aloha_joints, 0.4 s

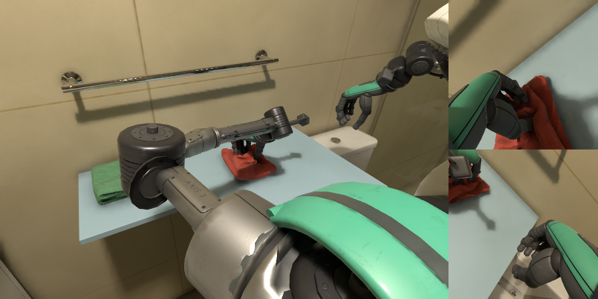R joints 110 88 -87 131 -100 71 -146, 436 -279 141, 0 -1 -100, 98 19 -1, 24, tips 15 27 124, 21 66 125, 4 66 126, -13 67 122, -28 69 110. L joints 97 21 -99 98 41 -74 88, 568 -30 27, 18 0 -98, -98 1 -18, 27, tips 13 -25 124, 21 -63 125, 4 -71 126, -12 -64 121, -27 -66 109. Torso joints 240. Base. Camera 7 336 467, 76 -37 -54, -44 -90 0
[1.699, 0.358, -1.728, 1.706, 0.713, -1.297, 1.533, 0.28, 0.013, -0.025, 0.124, 0.021, -0.063, 0.125, 0.004, -0.071, 0.126, -0.012, -0.064, 0.121, -0.027, -0.066, 0.109, 1.918, 1.534, -1.522, 2.281, -1.746, 1.234, -2.549, 0.25, 0.015, 0.027, 0.124, 0.021, 0.066, 0.125, 0.004, 0.066, 0.126, -0.013, 0.067, 0.122, -0.028, 0.069, 0.110, 0.240, 0.000, 0.000, 0.000]

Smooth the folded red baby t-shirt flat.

[1.697, 0.352, -1.726, 1.684, 0.717, -1.287, 1.520, 0.49, 0.014, -0.010, 0.124, 0.021, -0.072, 0.125, 0.004, -0.075, 0.125, -0.013, -0.072, 0.121, -0.027, -0.074, 0.109, 1.919, 1.533, -1.522, 2.280, -1.746, 1.234, -2.549, 0.25, 0.015, 0.028, 0.124, 0.021, 0.066, 0.125, 0.004, 0.066, 0.125, -0.013, 0.066, 0.122, -0.028, 0.069, 0.110, 0.240, 0.000, 0.000, 0.000]
